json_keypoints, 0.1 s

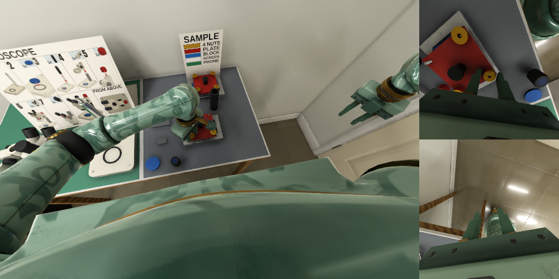R 301 -553 139, 1 0 -100, -87 -49 -1, 37. L 375 12 61, -1 0 -100, -69 72 1, 33. Base. Camera 121 -12 576, 39 -8 -92, -19 -98 0
{"right": {"points": [299.5, -553.0, 258.7, 326.0, -539.3, 139.0, 276.4, -567.0, 138.3]}, "left": {"points": [375.7, 12.0, 180.5, 356.2, 31.6, 60.7, 393.2, -6.8, 60.3]}, "base": [0.0, 0.0, 0.000]}

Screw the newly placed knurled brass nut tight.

{"right": {"points": [299.3, -552.8, 258.8, 325.8, -539.2, 139.1, 276.3, -566.9, 138.5]}, "left": {"points": [375.4, 11.9, 180.0, 371.0, 23.0, 60.1, 377.7, 1.4, 60.0]}, "base": [0.0, -0.1, 0.000]}
